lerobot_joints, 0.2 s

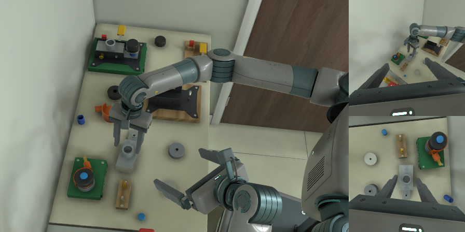R joints 79 5 -68 65 -103 94 -33, 711 58 854, 0 20 -98, 100 -1 0, 66. L joints 99 61 -45 132 -82 90 42, 493 237 1193, 62 -39 -68, -54 -84 0, 128. Torso joints 593. Base. Camera 451 649 2049, 11 -54 -84, -94 -32 8
{"right_j1.pos": 79.1, "right_j2.pos": 5.5, "right_j3.pos": -67.9, "right_j4.pos": 65.4, "right_j5.pos": -102.8, "right_j6.pos": 93.9, "right_j7.pos": -33.3, "right_grip.pos": 52, "left_j1.pos": 99.4, "left_j2.pos": 61.4, "left_j3.pos": -44.6, "left_j4.pos": 132.0, "left_j5.pos": -81.5, "left_j6.pos": 90.5, "left_j7.pos": 42.4, "left_grip.pos": 100, "t1.pos": 593.1, "forward.pos": 0.0, "left.pos": 0.0, "turn_left.pos": 0.0}

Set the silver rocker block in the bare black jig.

{"right_j1.pos": 77.2, "right_j2.pos": 5.7, "right_j3.pos": -68.9, "right_j4.pos": 65.4, "right_j5.pos": -103.8, "right_j6.pos": 92.0, "right_j7.pos": -33.7, "right_grip.pos": 52, "left_j1.pos": 99.4, "left_j2.pos": 61.4, "left_j3.pos": -44.6, "left_j4.pos": 132.0, "left_j5.pos": -81.5, "left_j6.pos": 90.5, "left_j7.pos": 42.4, "left_grip.pos": 100, "t1.pos": 593.1, "forward.pos": -0.1, "left.pos": 0.1, "turn_left.pos": 0.0}
